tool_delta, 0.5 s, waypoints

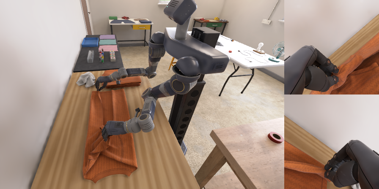R -327 651 872, -50 86 -11, -84 -51 -18, 0, tips 15 36 124, 22 49 125, 4 48 126, -12 47 122, -28 49 109. L -163 621 432, -49 87 1, 87 49 -3, 0, tips 15 -37 125, 25 -50 126, 4 -49 126, -12 -47 121, -28 -49 109. Base. Camera 1507, 2 62 78, 100 -4 0

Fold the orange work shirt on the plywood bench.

R500487509495500500500t506542477i496475487m501487492r500500500l500500500 L504528520502499497500t503477490i494514494m500508496r500500500l500500500 B500500500
